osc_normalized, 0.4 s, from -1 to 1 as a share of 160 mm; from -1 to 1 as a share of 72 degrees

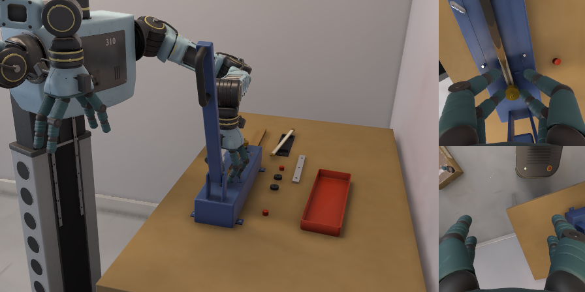R 329 -262 305, 0 0 -100, 0 100 0, 112, tips 19 -66 131, 19 66 131, -19 66 131, -19 -66 131. L 427 135 100, 0 6 -100, 100 7 0, 32, tips 19 24 131, 19 -24 131, -19 -17 132, -19 19 133. Base. Camera 1034 -813 640, -51 77 -38, 82 57 3

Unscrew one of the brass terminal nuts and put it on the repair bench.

[0.000, 0.000, 0.000, 0.000, 0.000, 0.000, -1.00, 0.000, 0.000, 0.000, 0.000, 0.000, 0.000, 0.000, 0.000, 0.000, 0.000, 0.000, 0.000, -0.070, -0.061, 0.000, 0.004, 0.003, 0.694, 0.42, 0.000, 0.000, 0.000, 0.000, 0.000, 0.000, 0.000, 0.000, 0.000, 0.000, 0.000, 0.000, 0.000, 0.000, 0.000]
